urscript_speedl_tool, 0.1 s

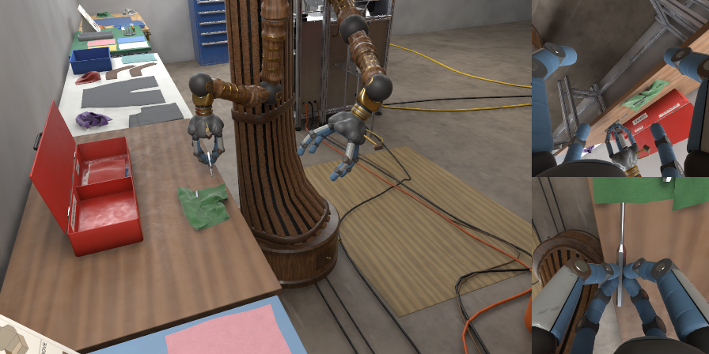R -232 679 1298, -1 100 0, -85 -1 53, 11, tips 0 -14 176, 16 3 177, 3 16 177, -14 -3 176. L 165 611 1124, -57 81 -13, 26 3 -97, 160, tips 0 89 179, 90 0 179, 0 -90 179, -90 0 179. Base. Camera 1599, -2 51 86, 100 3 0

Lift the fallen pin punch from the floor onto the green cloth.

speedl(in_tool([-0.005, 0.008, -0.003, 0.00, 0.00, 0.00]), a=5) # right
rq_move(255) # right
set_thumb([0.000, 0.000, 0.000]) # right
set_index([0.000, 0.000, 0.000]) # right
set_middle([0.000, 0.000, 0.000]) # right
set_ring([0.000, 0.000, 0.000]) # right
speedl(in_tool([-0.006, -0.005, -0.002, 0.00, 0.00, 0.00]), a=5) # left
rq_move(47) # left
set_thumb([0.000, 0.000, 0.000]) # left
set_index([0.000, 0.000, 0.000]) # left
set_middle([0.000, 0.000, 0.000]) # left
set_ring([0.000, 0.000, 0.000]) # left
set_base([0.055, -0.046, 0.01])
